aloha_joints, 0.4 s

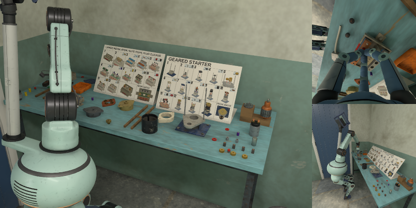R joints -45 23 102 -11 47 49, 332 340 66, 0 0 -100, 100 3 0, 0, tips 0 -7 147, 7 4 147, -7 4 147. Torso joints 181. Base. Camera -873 -811 783, 81 38 -44, 43 -90 1
[-0.779, 0.405, 1.787, -0.184, 0.823, 0.864, 0.00, 0.000, -0.007, 0.147, 0.007, 0.004, 0.147, -0.007, 0.004, 0.147, 0.181, 0.000, 0.000, 0.000]

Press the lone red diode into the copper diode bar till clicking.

[-0.775, 0.430, 1.791, -0.188, 0.794, 0.867, 0.00, 0.000, 0.000, 0.145, 0.000, 0.000, 0.143, 0.001, 0.000, 0.143, 0.181, 0.000, 0.000, 0.000]
